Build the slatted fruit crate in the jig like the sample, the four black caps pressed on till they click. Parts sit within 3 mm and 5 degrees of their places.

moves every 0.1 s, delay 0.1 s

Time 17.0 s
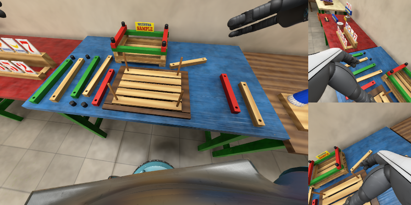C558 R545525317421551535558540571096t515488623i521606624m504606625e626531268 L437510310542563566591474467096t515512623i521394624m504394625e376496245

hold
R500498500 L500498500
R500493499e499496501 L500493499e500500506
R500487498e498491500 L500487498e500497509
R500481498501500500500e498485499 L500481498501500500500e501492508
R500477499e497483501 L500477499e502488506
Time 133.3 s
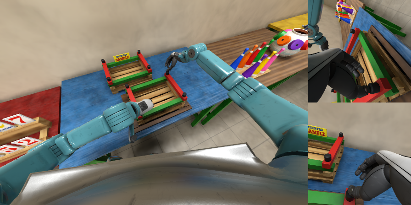C558 R522611389455589497491499600030t519525623i521570625m504569625e580570303 L484611311474589538418500443032t509477624i521430625m504430625e412595263

R498525499t495498501 L498516503t508499501
Rt492498502 L496514504t511498501
R497518500t491497502 L496508505t514498502
R497511499t490497502 L495502505t516497502
R497501497t489497501 L493494502t516497501
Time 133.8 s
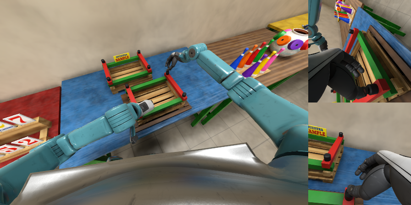C558 R523611389455589495491501600030t519525624i521570625m504569625e580570303 L484611311473589538418499443032t510477624i521430625m504430625e412595263

R498493493t490497500e510497497 L492490497t514497500
R500495487t492496500 L490495492t510499500
R502500482t499498500 L489503490t498501500
R501512486t504501500 L492513493t493502500
R500517495t506501500 L497517498t492502500
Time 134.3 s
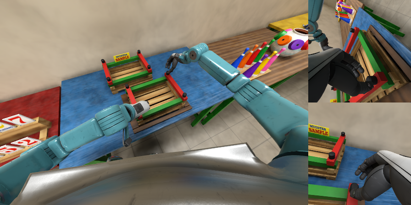C558 R522611382456590496492500600032t511522625i521570625m504569625e585572299 L479611307474589538418500443030t520475625i521430625m504430625e407595259

R500513500 L499513500t495501500
hold
hold
Rt500504499i500498500m501498500 Lt499498500i500502500m500502500
Rt500506499i500495500m501495500 Lt499495500i500504500m500504500
Rt500506500 Lt500495500i500504500m500504500
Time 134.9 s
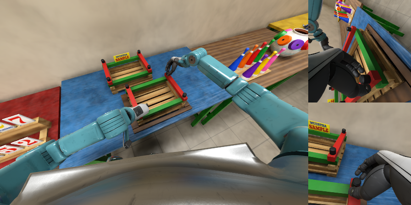C558 R522614382456590496491500600029t515525624i521569625m504568625e585573298 L479615307474589537418500443029t515475624i521431625m504431625e406595257

Ri500495500m500496500 Lt500495500i500504500m500505500
Rt500503500i500495500m500496500 Lt500495500i500504500m500504500
Rt500499500i500495500m500496500 Li500504500m500505500
R500501500i500495500m500495500 Lt500501500i500505500m500505500
Rt500501500i500499500m499500500 Li500503500m500505500
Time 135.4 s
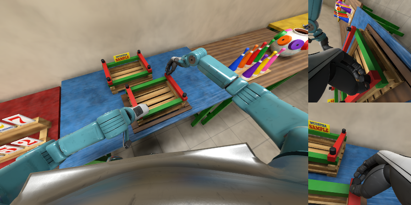C558 R522614382456590496491500600018t515528625i521561626m504562625e585573298 L479615307474589537418500443017t515470625i521437625m504438625e406595257

Rt500503499i500499499 Lt500496499i500501500m501500500
hold
Ri499498500m500499500
R500498500t500502500 L500498500m500500499
R500496500 L500496500
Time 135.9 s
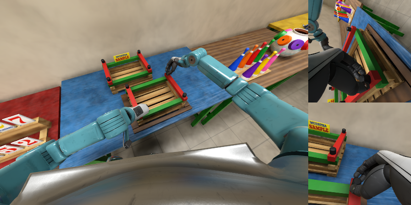C558 R522614382456590496491500600017t515529624i521561626m504562625e585573298 L479614307474589537418500443017t515470625i521438626m505438626e406595257

R500496500i500498499 L501496500
hold
hold
Ri500498499
Lt500497499
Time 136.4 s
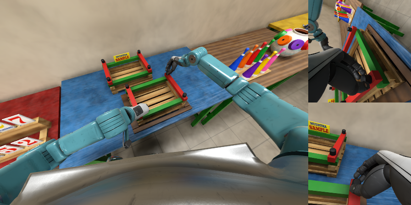C558 R522613382456590496491500600017t515529624i521560625m504562626e585572298 L479613307474589537418500443017t515470625i521437626m504438625e407595257

Rt500501500i500499500m500499500 L500499501t500499500i500501500
R500499500t500499500i500501500m500501500 L500498501t500501500i500499500
R500498500i500502500 L500498500i500498500m500498500
R500496500t500498500i500503500m500502500 L500496500t500502500i500497500m500497500
R501489500t500497500i500504500m500503500 L500488500t500502500i500497500m500496500
R502480499t500495500i500507500m500507500 L500478501t500505500i500494500m500494501
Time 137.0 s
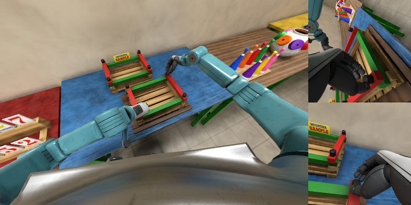C558 R522611382456590496491500600022t514527625i521563625m503564626e586572298 L479611307474589538418500443022t516472625i521434626m504436625e407595259

R510471493t500490500i500511500m500511499 L499468508t500509499i500490499m500489500
R520466487t501486500i500515500m500514499 L498462516t500514499i500486499m500485500
R530469480t501484500i500517500m501516500 L498467517t500516500i500485500m500483500e507485528
R536475476t500489500 L499477514m500489500
R537482474i500506500 L499488508
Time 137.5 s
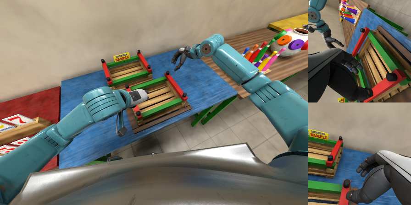C558 R534595374456590497492500600059t515510625i521584625m504584626e599566293 L478594314474589537418500443059t515490625i521416626m504416625e411588271

R535486475 L499495503
R528491480
R520495487e519490486
R510498494
hold
